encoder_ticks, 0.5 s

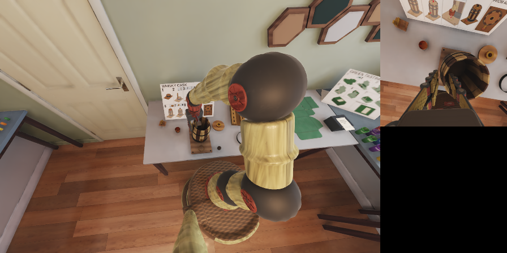R joints -6 -7 38 111 0 36 3, 442 41 204, 0 -1 -100, 6 -100 1, 29. Torso joints 267. Base. Camera 41 175 942, 48 -13 -87, -26 -97 0
1983,1973,2485,3316,2042,2462,2078,29,267,0,0,2048

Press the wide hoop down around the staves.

2032,1937,2440,3316,2044,2545,2028,35,267,0,0,2048
